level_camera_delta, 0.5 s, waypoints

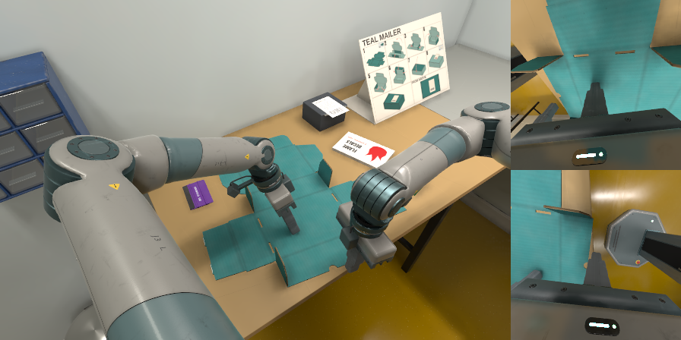R 185 665 335, 0 100 0, 34 0 -94, 0. L 60 675 451, 34 93 -14, -33 25 91, 0. Base. Camera 692, -4 71 71, 100 6 0

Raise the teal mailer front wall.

R500501503500500500501 L500512498500501500501 B500500499
